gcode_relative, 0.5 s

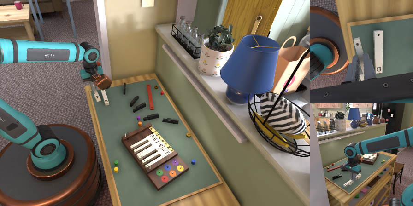R 234 296 81, -1 0 -100, 70 72 0, 11. Camera 805 -502 863, -19 70 -68, 95 31 5

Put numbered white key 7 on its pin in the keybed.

G91 G1 X72.3 Y-48.1 Z18.7 A0.0 B-0.1 C20.9 S7.7
